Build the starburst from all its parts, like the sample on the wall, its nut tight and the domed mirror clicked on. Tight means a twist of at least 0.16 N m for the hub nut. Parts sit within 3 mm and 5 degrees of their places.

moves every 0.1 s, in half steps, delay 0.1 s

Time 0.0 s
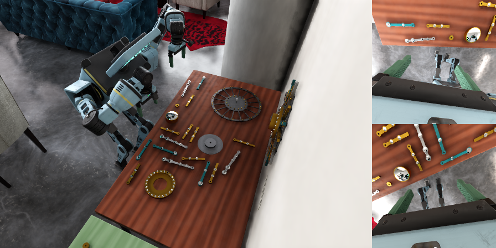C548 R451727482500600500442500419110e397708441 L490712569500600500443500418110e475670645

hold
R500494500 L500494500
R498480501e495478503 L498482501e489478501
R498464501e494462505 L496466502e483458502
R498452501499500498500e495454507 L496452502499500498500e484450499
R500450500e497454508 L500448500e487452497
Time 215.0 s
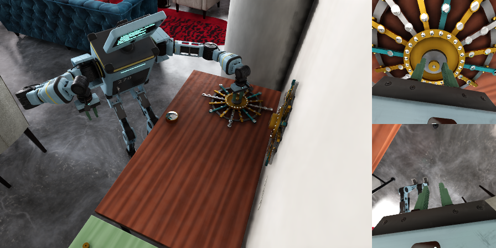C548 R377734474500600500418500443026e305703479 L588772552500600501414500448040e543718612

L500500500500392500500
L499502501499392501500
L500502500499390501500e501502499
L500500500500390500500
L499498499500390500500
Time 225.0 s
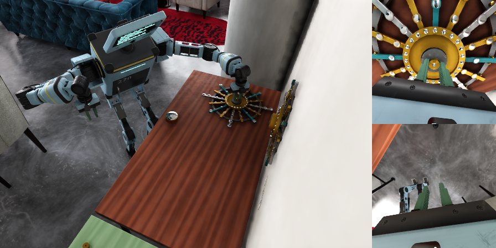C548 R377734474500600500418500443026e305703479 L588772551499600500596501527026e542720612

L501500501500582500500
L501500501500602500500
L503500500499610499500
L504500501499610499500e501492501
L504500501499610499500
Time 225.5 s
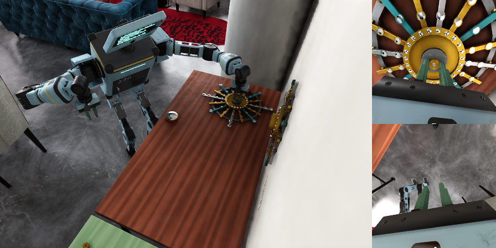C548 R377734474500600500418500443026e305703479 L588772552499600501587501451026e542720612

L506500500500610497500
L506500500500608497500
L504500498499610499500
L503500497499610499500e503492497
L503500497500610500500
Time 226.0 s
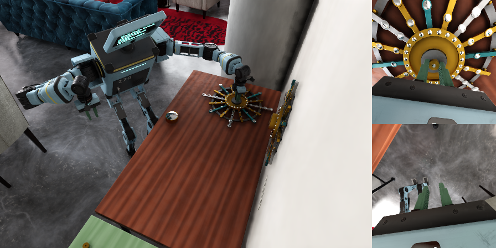C548 R377734474500600500418500443026e305703480 L588772552499600501503501400024e542719612

L503500497499610499500
L503500497499610499500
L503500497499610499500
L503500497499610499500
L503500497499612499500e500492503
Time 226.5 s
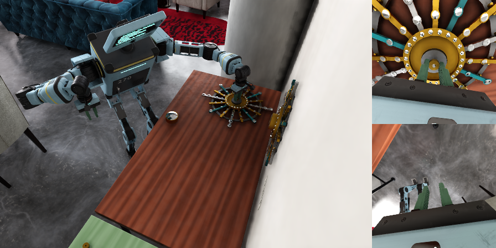C548 R377734474500600500418500443026e305703480 L588772552499600501416500446024e543718612

L503500497499610501500
L503498497499610501500
L503498497499610499500
L503498497499610499500
L503498497499610499500e501496499
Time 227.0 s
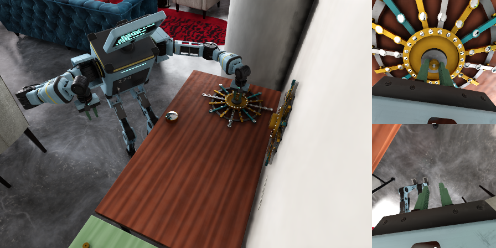C548 R377734474500600500418500443026e305703480 L588772552499600501411498546024e543718612

L503498497497610500500
L503498497497610500500
L503498497499610499500e500492503
L503498497499610499500
L503498497497610500500
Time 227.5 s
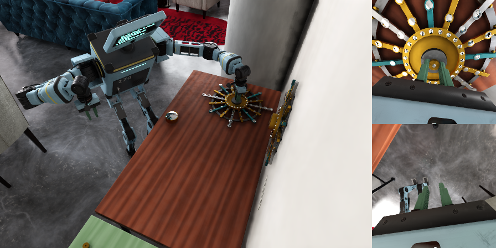C548 R377734474500600500418500443026e305703480 L588772552499600501494499600024e543717612

L503498497497604500500
L503498497499578499500
L503498497499548499500
L503498497497524500500
hold
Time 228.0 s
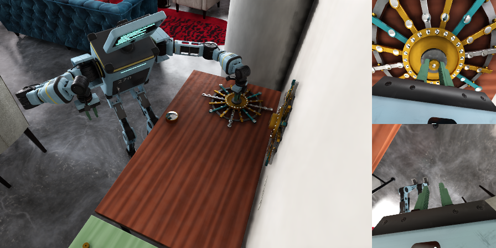C548 R377734474500600500418500443026e305703480 L588772552499600501567500575024e543717612

hold
L503498497499500499516
hold
hold
hold
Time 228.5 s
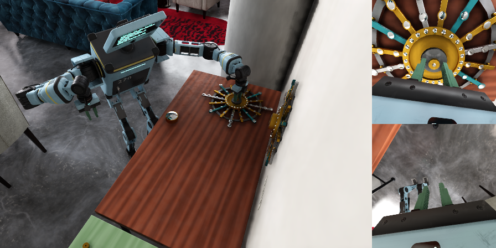C548 R377734474500600500418500443026e305703480 L588772552499600501569500572040e543717612

L500500500500496500500
L500500500500472500500
L499500499500442500500
L500500500500416500500e501496499
L500500500500400500500
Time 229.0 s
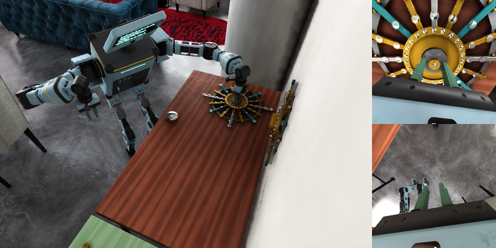C548 R377734474500600500418500443026e305703479 L588772552499600501545500590040e543718612

L500500500500392500500
L500500500500392500500
L500500500500392500500e500498500
L500500500500390500500
L500500500500390500500
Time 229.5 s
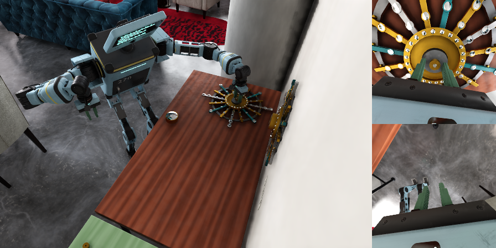C548 R377734474500600500418500443026e305703480 L588772552499600501447499585040e543717612

L500502500500392500500
L500500500500392500500e500496503
L500500500500392500500
L500498500500390500500
L500500500500390500500
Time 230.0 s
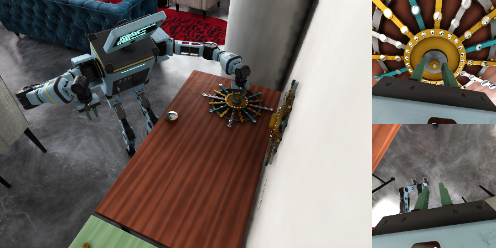C548 R377734474500600500418500443026e305703479 L588772552500600501400500498040e543718612

L500500500499392501500
L500500500499392501500e501496499
L500500500501392501500
L500500500501392501500
L500500500500392500500
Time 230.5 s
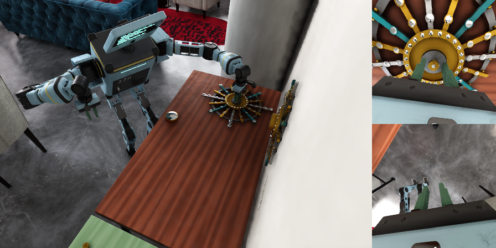C548 R377734474500600500418500443026e305703479 L588772552499600501451500413040e543718612

L500500500500392500500
L499500501500390500500e501496501
L499500499500390500500
L500498500500392500500
L500502500500392500500
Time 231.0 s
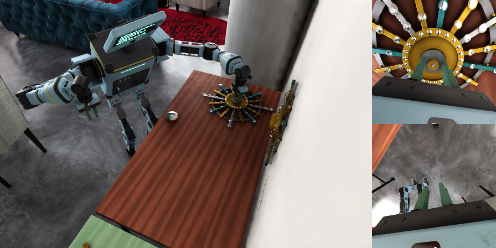C548 R377734474500600500418500443026e305703479 L588772551499600501550501413040e543718612

L500502500500390500500
L500500500500390500500e501498499
L500500500500392500500
L500498500500398500500
L500500500500424500500
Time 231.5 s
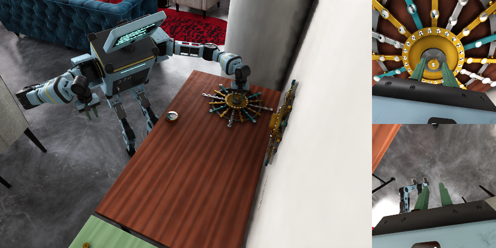C548 R377734474500600500418500443026e305703479 L588772552499600501600501498040e542719612

L500500500500454500500
L500500500500478500500
hold
hold
L500500500500502500460
hold
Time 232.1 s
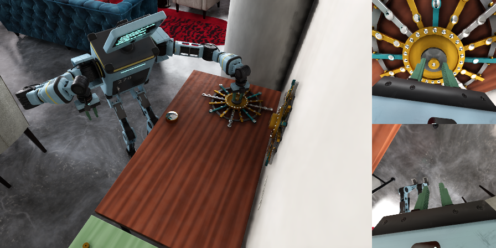C548 R377734474500600500418500443026e305703479 L588772552499600500596501528040e542720612

L500500500500500500500
hold
L501500501500504500500
L501500501500528500500
L501500501500556500500e500490503
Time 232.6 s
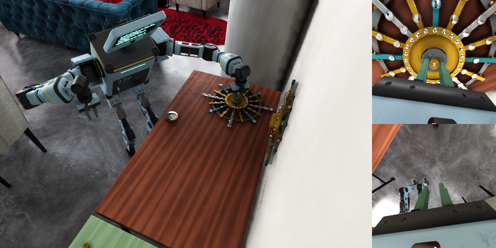C548 R377734474500600500418500443026e305703479 L588772551499600500596501527026e542720612

L501500501500584500500
L503500500500602500500
L503500500499608499500
L503500500499610499500
L504500501499610499500
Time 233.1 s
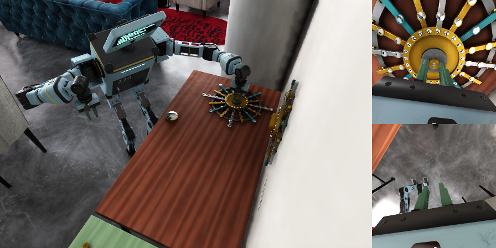C548 R377734474500600500418500443026e305703479 L588772552499600501587501451026e542719612

L506500500500610497500e501494499
L506500500500608497500
L507500498499610499500
L506500497499610499500
L503500497499610499500e501494499
